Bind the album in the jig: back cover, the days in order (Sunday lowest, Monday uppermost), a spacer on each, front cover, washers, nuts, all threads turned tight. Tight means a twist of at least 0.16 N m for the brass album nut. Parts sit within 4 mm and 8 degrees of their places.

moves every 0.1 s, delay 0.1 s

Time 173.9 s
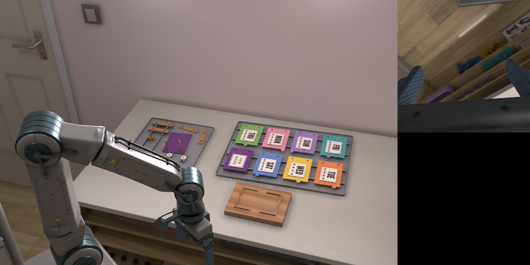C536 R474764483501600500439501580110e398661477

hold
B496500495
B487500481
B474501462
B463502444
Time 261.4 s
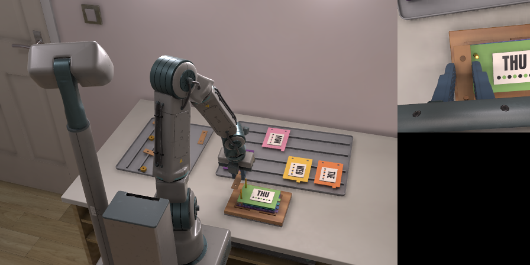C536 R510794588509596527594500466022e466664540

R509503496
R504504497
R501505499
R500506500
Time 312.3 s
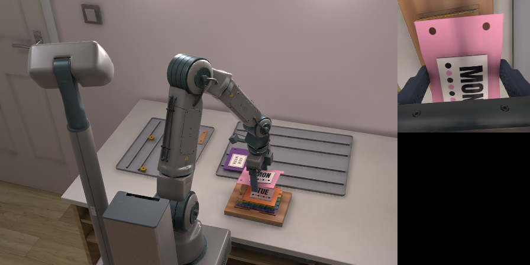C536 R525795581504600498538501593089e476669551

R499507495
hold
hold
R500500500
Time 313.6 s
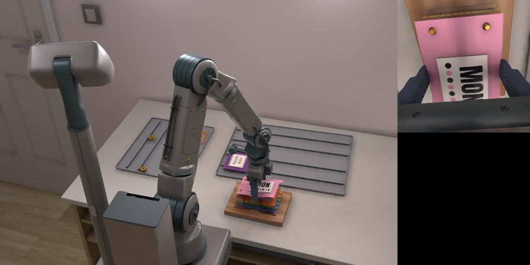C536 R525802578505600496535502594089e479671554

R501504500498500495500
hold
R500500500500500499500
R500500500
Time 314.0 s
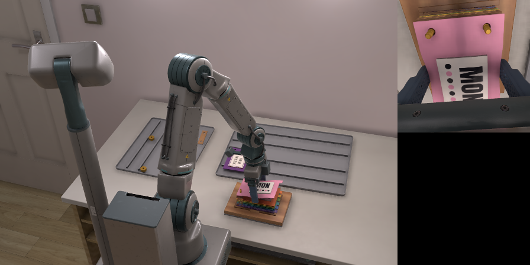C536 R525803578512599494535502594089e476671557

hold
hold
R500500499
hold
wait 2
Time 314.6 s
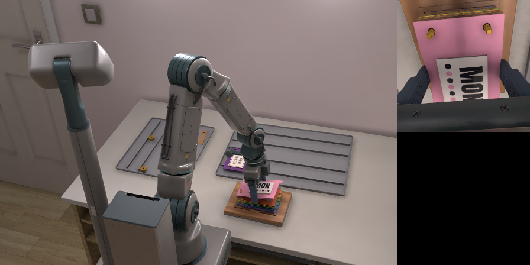C536 R525803578512599494535502594089e476671557

hold
R500500501
hold
hold
hold
R500500499
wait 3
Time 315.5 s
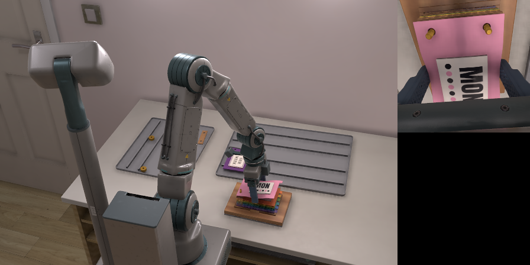C536 R525803578512599494535502594089e476671557

R500500500500500500508
hold
hold
hold
hold
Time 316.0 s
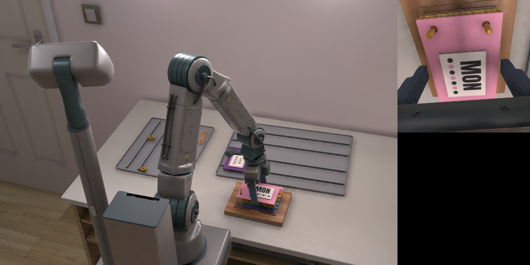C536 R525803578512599494535502594097e476671557

hold
R500489500
R500478501
R496468511500495500500
R490468524500488501500
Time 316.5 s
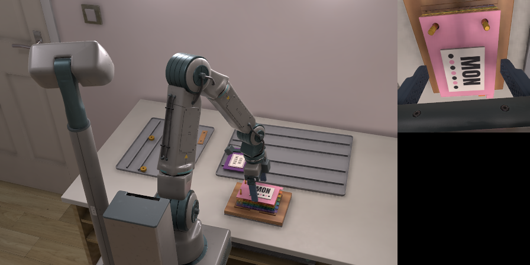C536 R525799578512599494535502594097e474670554

R483479543500480502500
R478492557501474502500
R475500565501470502500
R474502566501470502460
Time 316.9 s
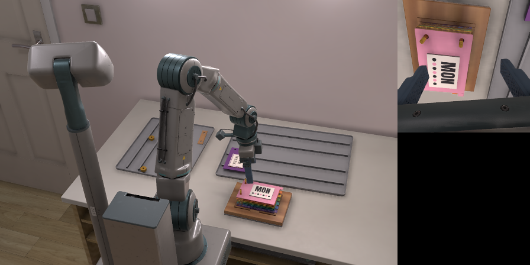C536 R518790593511599497511502599097e469668551

R474505564500470503460
R474509564500470503460
R475512564500470503471
R475515563500471503500
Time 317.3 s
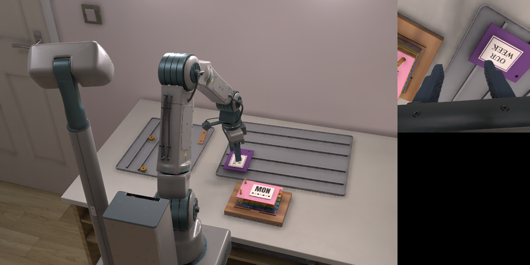C536 R506792619508600501469502595041e468673562

R475517562500471503500
R475519562500471502500
R475518562500471502500
R475519561499471502500
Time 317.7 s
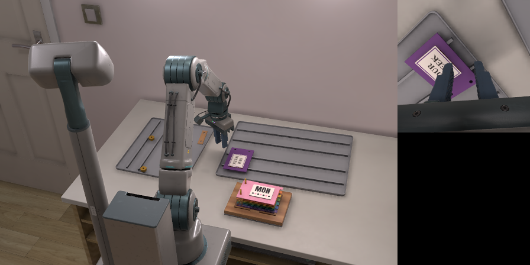C536 R494799643504600502434501575027e469683577

R476519560499471502500
R477519557499473502500
R481518549500477501500
R485518540500482501500
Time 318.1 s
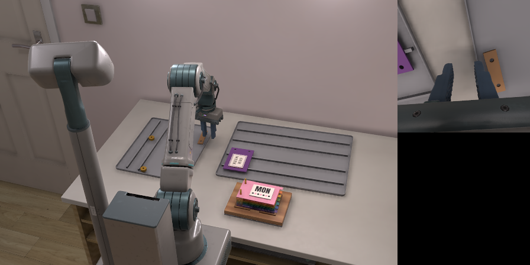C536 R482806666501600500410501543027e470700592

R490514527500487501500
R493510517500492500500
R497505508500496500500
hold
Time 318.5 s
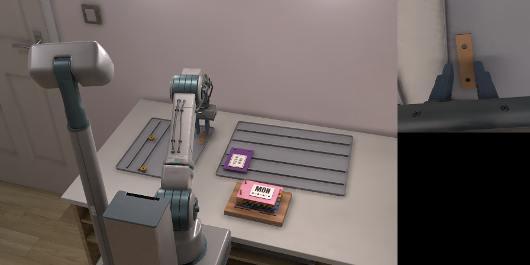C536 R476812678500600500403500524027e469712600

hold
hold
hold
R500505500
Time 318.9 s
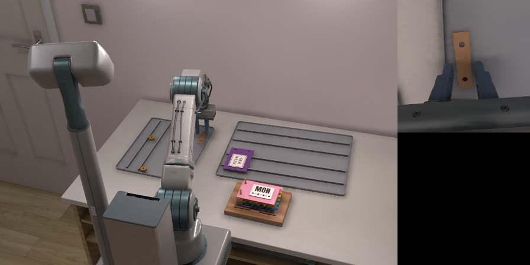C536 R476813679500600500403500523027e469713601

R500510500500501500500
R500513500
R500510500
R500507500
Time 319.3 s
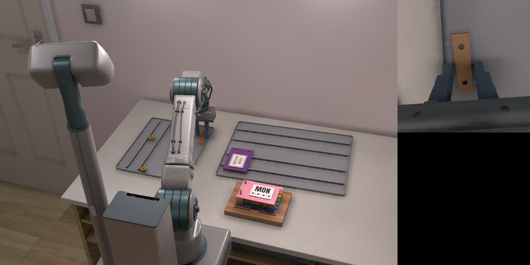C536 R476816679500600499403500524027e469715602

hold
hold
hold
R500500500501500500491
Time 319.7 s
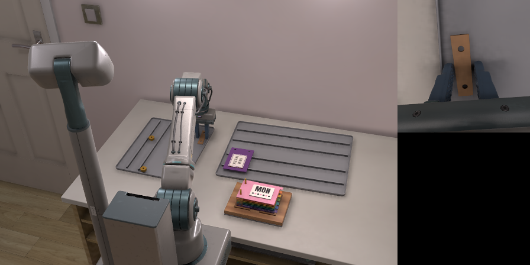C536 R476818679500600500403500524027e469716602

hold
R500500500500500500500
hold
hold
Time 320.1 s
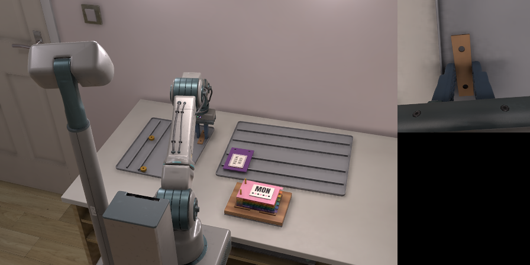C536 R476818679500600500403500524022e469716602

hold
R501488499
R501476497
R504466487
R507464474500501500500
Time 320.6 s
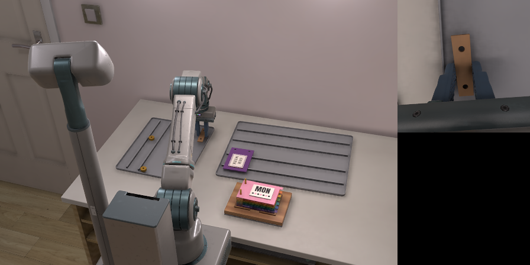C536 R476814679500600500403500524022e469713601

R513463458500502500500
R516464445
R519468437499502500500
R519471435499502500500
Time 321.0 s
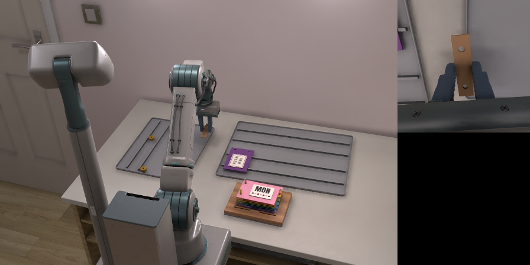C536 R481799664500600501403500526022e471695588

R519478433499503500500
R520485431
R521493429499502500500
R521498429499502500500
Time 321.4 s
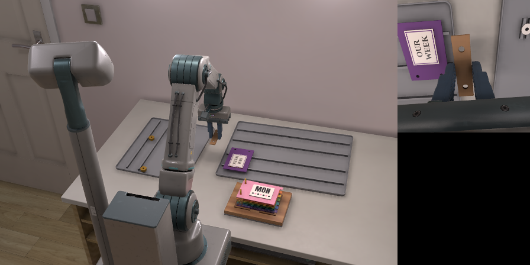C536 R491790638500600501404500529022e474678569

R521501430499503500500
R520502430500503500500
R520502431500503500500
R520503433
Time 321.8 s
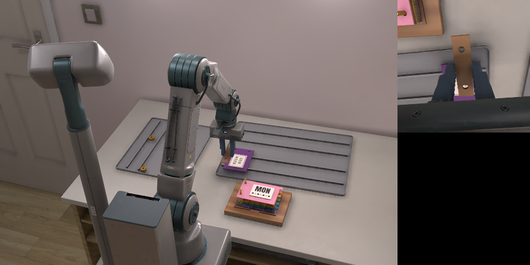C536 R501790611500600500405500532022e475669552

R517506442499502500500
R514510453
R509512469
R505512483
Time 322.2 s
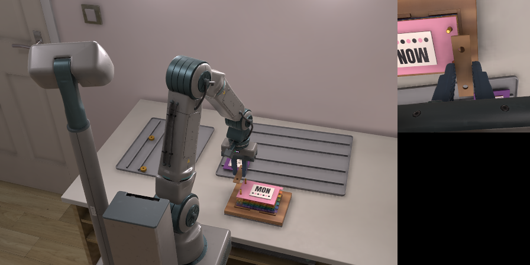C536 R510792587500600500406500535022e476666541

R502508494500501500500
R501504498
hold
hold
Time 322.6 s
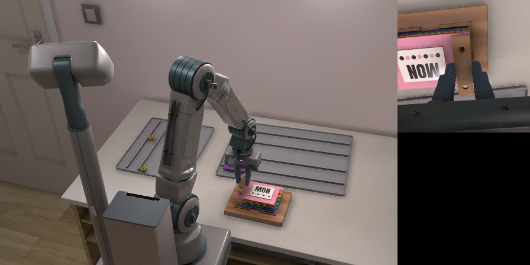C536 R512795583500600500406500535022e477666542

hold
R500501502499500500500
R500503503
R500505503499500499500
R500507501
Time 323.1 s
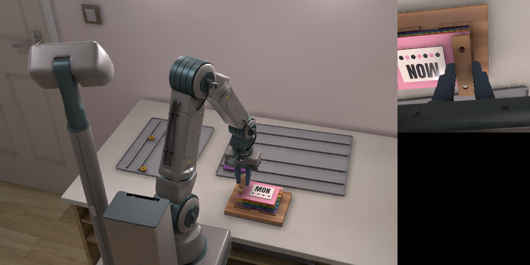C536 R512796583500600499406500535022e478666543

R500509500
R500512499
R500512500
R500510500
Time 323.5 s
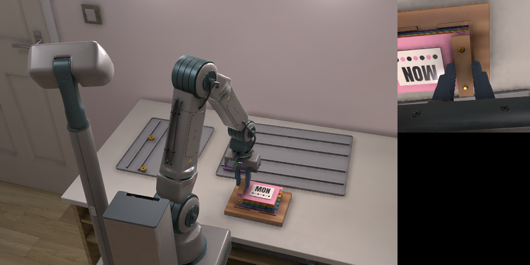C536 R512799584501600499406501535022e479668546

hold
hold
hold
R500500500500500500510
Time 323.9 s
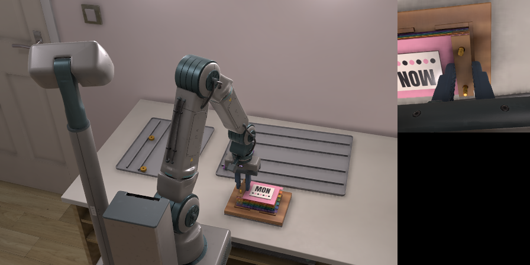C536 R512802584501600499406501535022e481669548

R500500500500500500507
hold
hold
R500498500
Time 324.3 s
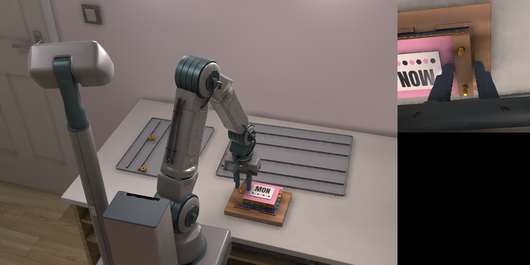C536 R512802584501600499406501535029e481669548

R500490500
R500481501500501500500
R501472510500508500500
R501471521500518500500
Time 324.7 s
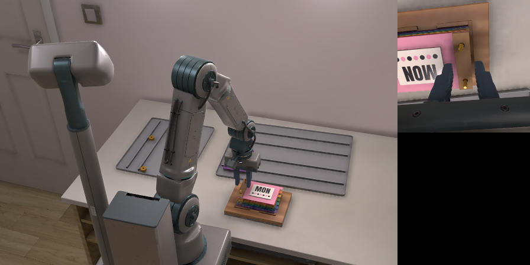C536 R512797584501600499407501536029e479667545

R501480535500529500500
R501492544500538501500
R502500550500542501500
R502502551500543500500
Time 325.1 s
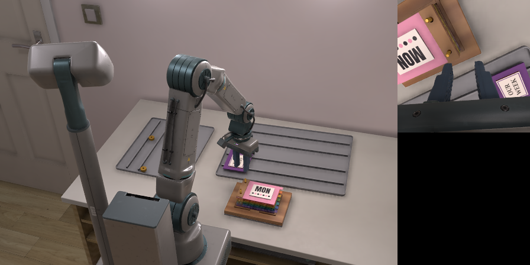C536 R511790599500600499430501572029e476667547

R501508550500543499500
R501517549501543499540
R501530546501540500540
R502538541501535500537
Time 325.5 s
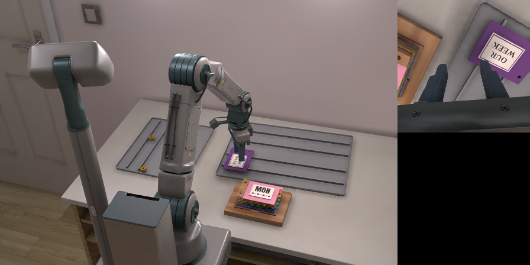C536 R510795619500600499483501598059e475674562

R502537534500530500500
R501529529500525499500
R501518521501519499500
R500511514501513499500
